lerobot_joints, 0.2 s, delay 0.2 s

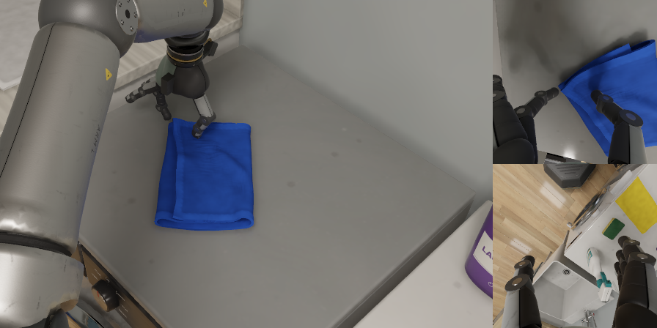R joints 145 -13 -134 60 -77 73 58, 552 21 1183, 0 0 -100, 0 100 0, 126, tips 0 -75 145, 23 74 147, 0 74 147, -23 74 147. L joints -7 115 -61 59 -37 49 -141, 163 871 888, -6 5 -100, 83 -55 -8, 51, tips 0 35 145, 23 -103 129, 0 -33 147, -23 -102 129. Torso joints 655. Camera 258 -8 1656, 2 71 -70, 100 2 5
{"right_j1.pos": 144.5, "right_j2.pos": -12.6, "right_j3.pos": -134.3, "right_j4.pos": 60.1, "right_j5.pos": -77.0, "right_j6.pos": 72.6, "right_j7.pos": 58.1, "right_grip.pos": 100, "right_thumb_x.pos": 0.0, "right_thumb_y.pos": -75.3, "right_thumb_z.pos": 145.1, "right_index_x.pos": 23.0, "right_index_y.pos": 73.6, "right_index_z.pos": 146.7, "right_middle_x.pos": 0.0, "right_middle_y.pos": 73.6, "right_middle_z.pos": 146.7, "right_ring_x.pos": -23.0, "right_ring_y.pos": 73.6, "right_ring_z.pos": 146.7, "left_j1.pos": -6.8, "left_j2.pos": 115.1, "left_j3.pos": -61.1, "left_j4.pos": 59.5, "left_j5.pos": -36.7, "left_j6.pos": 48.8, "left_j7.pos": -140.6, "left_grip.pos": 40, "left_thumb_x.pos": 0.0, "left_thumb_y.pos": 34.9, "left_thumb_z.pos": 145.1, "left_index_x.pos": 23.0, "left_index_y.pos": -103.0, "left_index_z.pos": 128.6, "left_middle_x.pos": 0.0, "left_middle_y.pos": -33.3, "left_middle_z.pos": 146.5, "left_ring_x.pos": -23.0, "left_ring_y.pos": -102.2, "left_ring_z.pos": 129.2, "t1.pos": 655.1}

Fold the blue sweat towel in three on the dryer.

{"right_j1.pos": 144.5, "right_j2.pos": -12.5, "right_j3.pos": -134.4, "right_j4.pos": 60.2, "right_j5.pos": -77.0, "right_j6.pos": 72.6, "right_j7.pos": 58.0, "right_grip.pos": 100, "right_thumb_x.pos": 0.0, "right_thumb_y.pos": -75.3, "right_thumb_z.pos": 145.1, "right_index_x.pos": 23.0, "right_index_y.pos": 73.6, "right_index_z.pos": 146.8, "right_middle_x.pos": 0.0, "right_middle_y.pos": 73.6, "right_middle_z.pos": 146.8, "right_ring_x.pos": -23.0, "right_ring_y.pos": 73.6, "right_ring_z.pos": 146.8, "left_j1.pos": -2.5, "left_j2.pos": 118.9, "left_j3.pos": -62.9, "left_j4.pos": 59.5, "left_j5.pos": -42.7, "left_j6.pos": 52.5, "left_j7.pos": -132.5, "left_grip.pos": 40, "left_thumb_x.pos": 0.0, "left_thumb_y.pos": 35.0, "left_thumb_z.pos": 145.2, "left_index_x.pos": 23.0, "left_index_y.pos": -103.0, "left_index_z.pos": 128.7, "left_middle_x.pos": 0.0, "left_middle_y.pos": -33.0, "left_middle_z.pos": 146.5, "left_ring_x.pos": -23.0, "left_ring_y.pos": -102.1, "left_ring_z.pos": 129.3, "t1.pos": 655.1}
